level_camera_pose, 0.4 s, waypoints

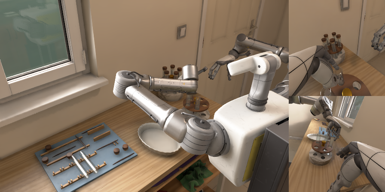R 459 774 1409, -12 93 -35, -97 -18 -16, 104, tips 9 -10 133, 25 112 135, 6 113 135, -11 113 131. L 257 780 1289, 38 90 20, 47 0 -88, 10, tips 16 -32 133, 16 -68 136, 7 -49 68, -11 -47 60. Base. Camera 1799, 0 54 84, 100 1 0
R615694602488593465403482484104t500500500i500500500m500500500r500500500 L564695572538590520547500412010t500500500i500500500m500500500r500500500 B500500500

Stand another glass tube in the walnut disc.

L564696572538590520547500412000t509471488i506530487m500500501
